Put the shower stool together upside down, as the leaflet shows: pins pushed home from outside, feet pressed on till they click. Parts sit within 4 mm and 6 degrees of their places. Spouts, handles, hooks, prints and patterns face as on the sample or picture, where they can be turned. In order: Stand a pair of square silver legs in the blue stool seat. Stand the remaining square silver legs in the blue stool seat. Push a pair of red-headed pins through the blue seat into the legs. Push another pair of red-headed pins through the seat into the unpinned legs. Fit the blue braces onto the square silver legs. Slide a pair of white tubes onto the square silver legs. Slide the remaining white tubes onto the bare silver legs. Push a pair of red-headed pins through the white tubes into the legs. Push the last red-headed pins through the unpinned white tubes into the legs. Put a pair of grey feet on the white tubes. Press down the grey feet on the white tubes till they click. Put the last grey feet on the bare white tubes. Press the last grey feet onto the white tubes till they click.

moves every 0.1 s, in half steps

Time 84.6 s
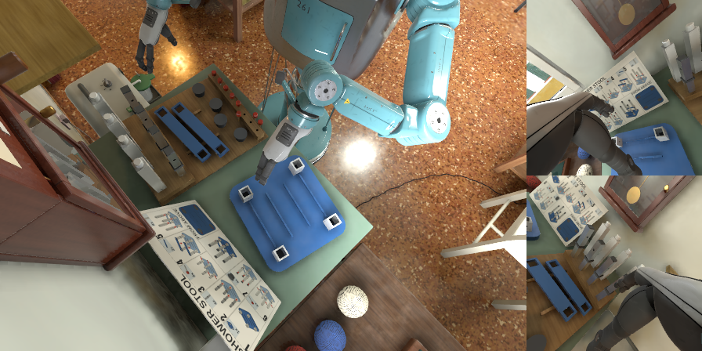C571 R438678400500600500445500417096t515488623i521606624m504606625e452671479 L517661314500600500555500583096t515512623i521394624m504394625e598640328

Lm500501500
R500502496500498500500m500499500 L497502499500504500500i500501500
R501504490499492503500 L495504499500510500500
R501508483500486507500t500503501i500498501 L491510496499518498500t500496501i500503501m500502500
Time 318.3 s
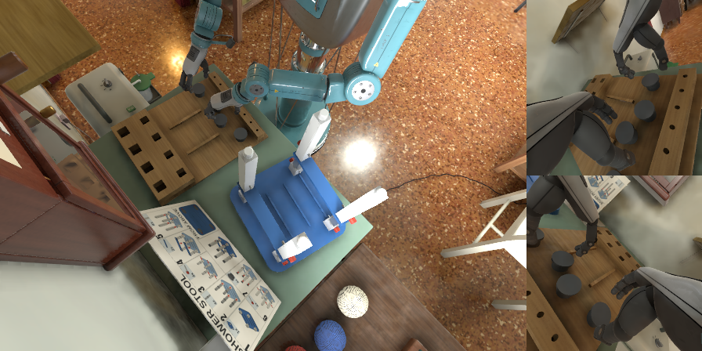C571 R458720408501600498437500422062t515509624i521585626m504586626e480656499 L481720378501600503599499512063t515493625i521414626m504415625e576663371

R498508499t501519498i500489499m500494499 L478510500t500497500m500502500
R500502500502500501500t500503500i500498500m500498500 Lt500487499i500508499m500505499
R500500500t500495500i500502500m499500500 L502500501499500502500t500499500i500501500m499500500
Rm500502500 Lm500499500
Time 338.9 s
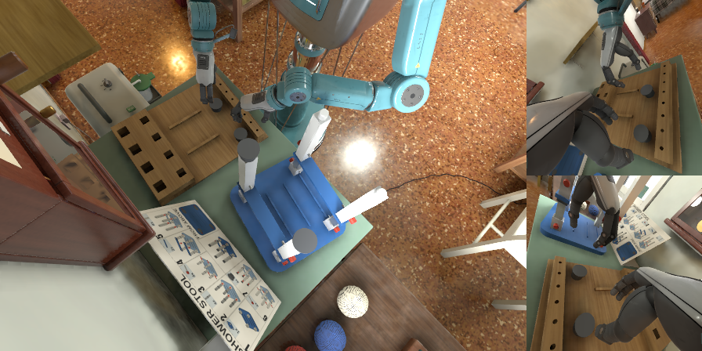C571 R472708391505600500488500401058t515510624i521583626m504583625e459643484 L504702363498600495599502490058t515490624i521417626m504417625e600655361

R509562511500502506500 L466590507506506497500
R508554510500504506500 L468576506506506497500
R506540508500504506500 L472556504504504498500
R506528505 L479538502503502500500
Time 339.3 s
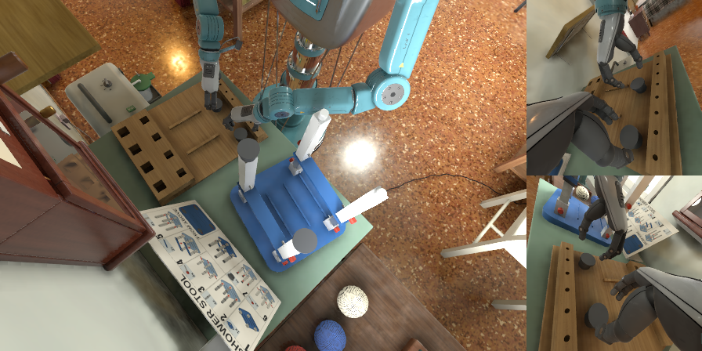C571 R473719393501600500485500401058t515510624i521583626m504583625e464649485 L497718364500600499599500486058t515490624i521417626m504417625e591658365

L489518501
R501504501
L500500500
hold
hold
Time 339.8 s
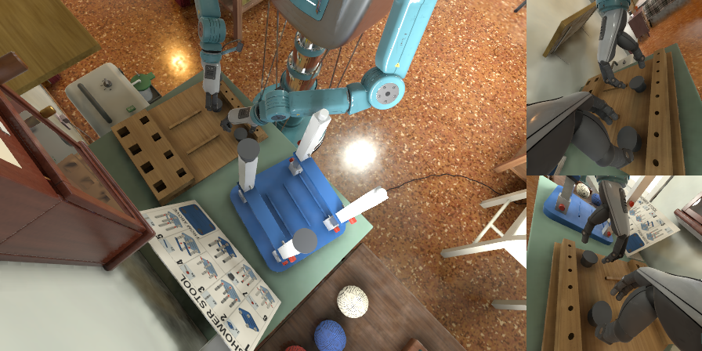C571 R474721393500600500485500401058t515510624i521583626m504583625e465650485 L496721365500600500599500486058t515490624i521417626m504417625e589659365

R499514499 L501514499
R499528499499500501500 L501528499
R500540500 L500540500501502499500
R501542499 L500542500
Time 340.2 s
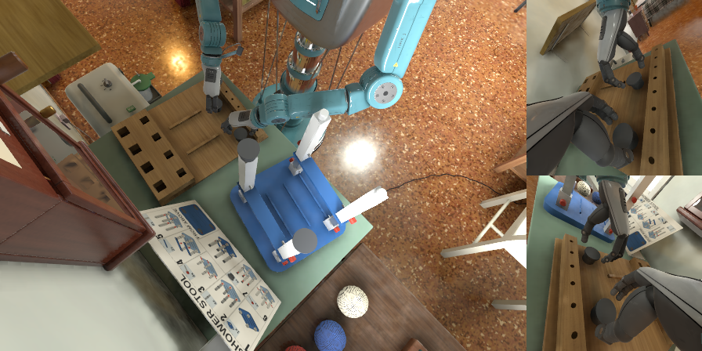C571 R473726393500600500485500401058t515510624i521583626m504583625e467651484 L496726364500600500599500485058t515490624i521417626m504417625e588659366

R500538500 L500538500500500500500
R500530500 L501530501
R500516500 L501516501
R500506500 L500506500
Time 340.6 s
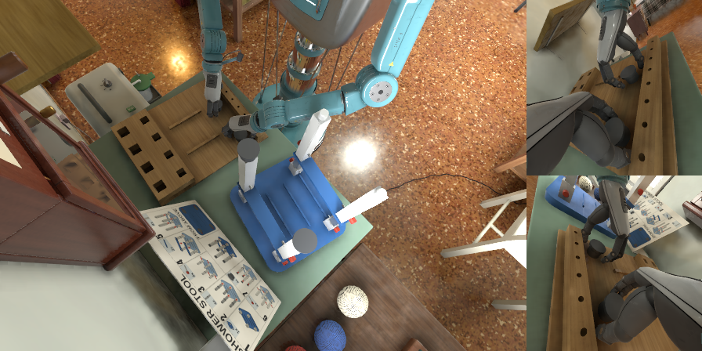C571 R474732393500600500485500401058t515510624i521583626m504583625e470653482 L496732364500600500599500485058t515490624i521417626m504417625e586660368

hold
Rt500504500i500497500m500497500 Lt500496501i500502500m500503500
Rt500509500i500492500m500492500 Lt500491501i500508500m500508500
Rt500512500i500488500m500488500 Lt500488500i500511500m500512500
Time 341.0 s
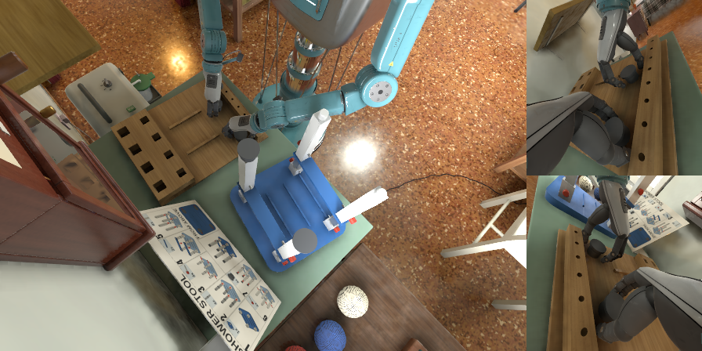C571 R474732393500600500485500401051t515514624i521579626m504580625e470653482 L496732364500600500599500485051t515486625i521420626m504420625e586660368

Rt500512500i500488500m500488500 Lt500489500i500512500m500512500
Rt500510500i500494500m500490500 Lt500489500i500506500m500511500
Ri500494500m500495500 Lt500497500i500507500m500505500
Rt501503499i500494498m500499499 Lt501495498i500506498m500502499
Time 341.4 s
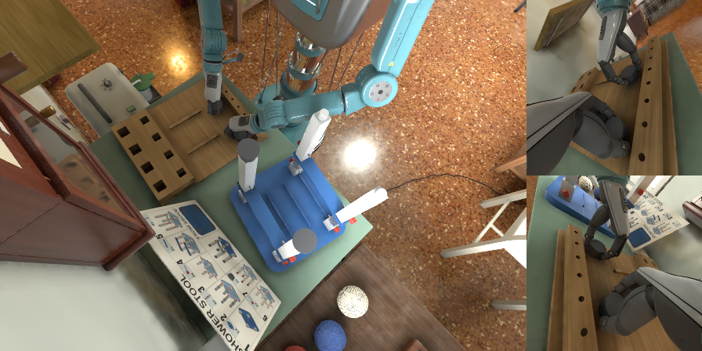C571 R474732393500600499485499401031t515524624i521570626m504569626e470653482 L496732364500600500599500485031t515477625i521430626m504431626e586660368

Rt502518495i499485496m500494498 Lt502480494i500516496m500507497
Rt504532488i499477492m500489496 Lt504466487i499522492m500511495
Rt504536485i499476490m500488495 Lt503466487i499522492
Rt504537485i499474490m500486495 Lt502474491i499517494m500508497
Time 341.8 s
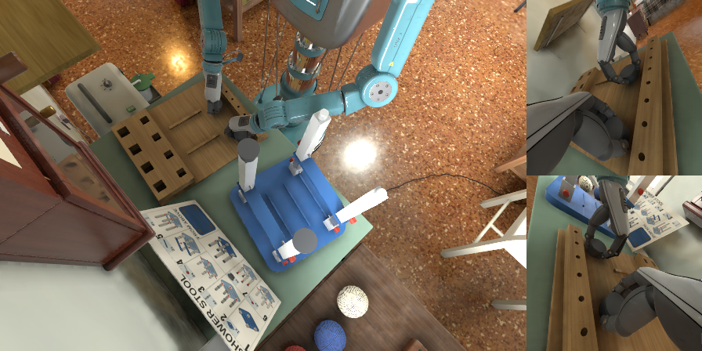C571 R473732393500600500485500401027t515526623i522567625m504568625e470653482 L496732364500600500599500485027t515474624i521433625m504432625e586660368

Lt502475492
Rm501486495
Rt504534486i497475491
Rt504532488i496477492m501487495
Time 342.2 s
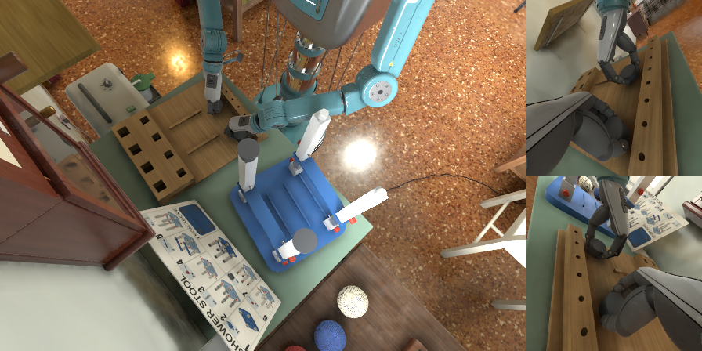C571 R473732393500600500485500401026t514526624i524566625m504568625e470653482 L496732364500600500599500485027t515475624i522433625m504432625e586660368

Rt504530489i496479493
Rt504528490i497480493m500488496
Rt504526491i499480493m500489496
R500500497t504525492i499481494
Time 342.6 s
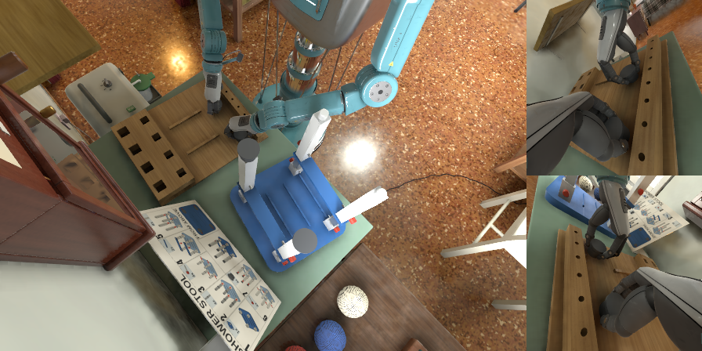C571 R474732393500600500485500401027t515526624i521567625m504568625e470653482 L496732364500600500599500485027t515475624i522433625m504432625e586660368

Rt503524492m501490497
hold
hold
R500482500t502526491i500480493m501490496e486490501 L500482500
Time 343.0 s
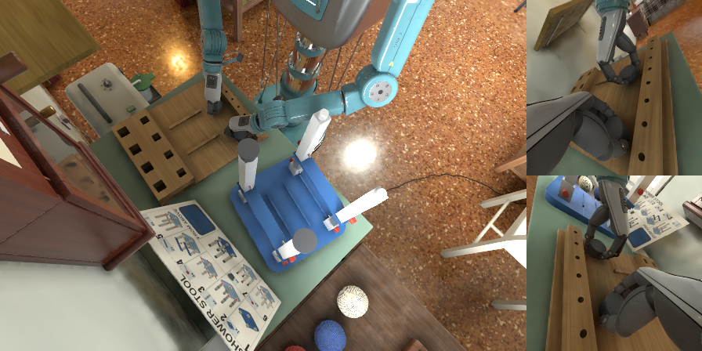C571 R474732392500600500485500401027t515525624i521567625m504567625e470653482 L496732364500600500599500485027t515475624i522433625m504432625e586660368

R500464500 L500462500
R500454500 L500440500496500502500
R501452501501502501500 L501422501493500502500
R503448497500504503500t503528491 L501406501492498503500
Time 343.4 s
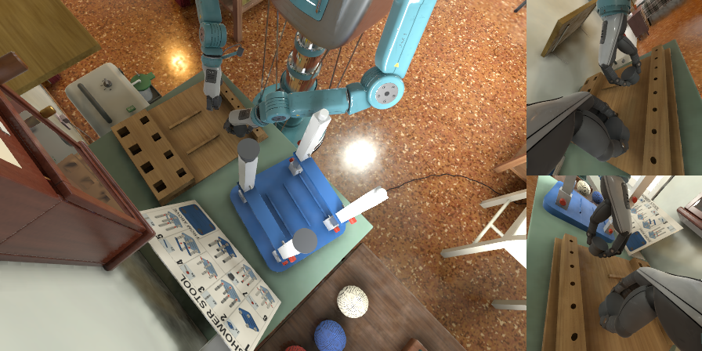C571 R474724392499600500485500401027t515525623i522566625m504567625e466650484 L496721364499600498599500485027t515475624i522433625m504432625e590659365

R505444494 L503398497492498503500
R509442490499502501500 L505394494493500505500t503472490i498520493m501510496
R511442488499504501500 L505392491493500505500t504469488i498522492m501511496
R511440485499504504500 L507394490494500503500t504465486i499524491m501512495
